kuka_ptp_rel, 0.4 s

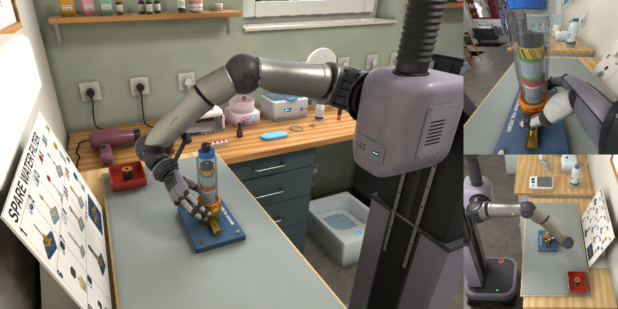R joints 107 6 -13 61 -128 95 93, 468 -128 71, -70 24 -67, 32 95 1, 71, tips 13 -2 105, 20 81 105, 5 81 105, -8 34 55. Torso joints 790. Base. Camera 652 501 533, -33 -83 -45, -93 37 -1

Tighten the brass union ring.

PTP_REL {A1 -3.78, A2 -1.96, A3 -0.36, A4 -8.13, A5 -3.30, A6 5.88, A7 -1.49}
GRIP(70.6)
